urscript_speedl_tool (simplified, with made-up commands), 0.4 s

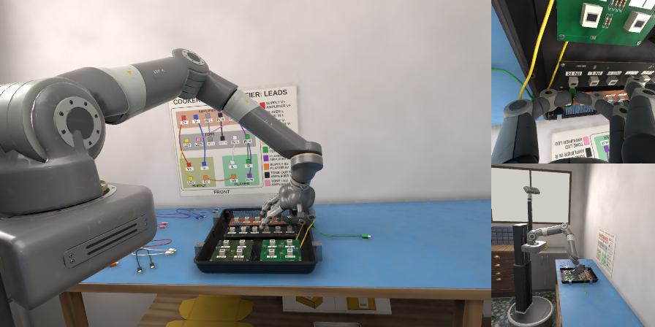R 122 387 877, -14 88 46, -98 -18 4, 4, tips 0 -15 158, 30 95 176, 0 12 161, -30 95 176. Base. Camera 437, -2 19 98, 100 8 0

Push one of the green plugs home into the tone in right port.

speedl(in_tool([0.014, 0.001, -0.014, 0.19, 0.35, 0.06]), a=5)
rq_move(255)
set_thumb([0.000, 0.000, 0.000])
set_index([0.000, 0.000, 0.000])
set_middle([0.000, 0.002, 0.003])
set_ring([0.000, 0.000, 0.000])
set_base([0.000, 0.000, 0.000])
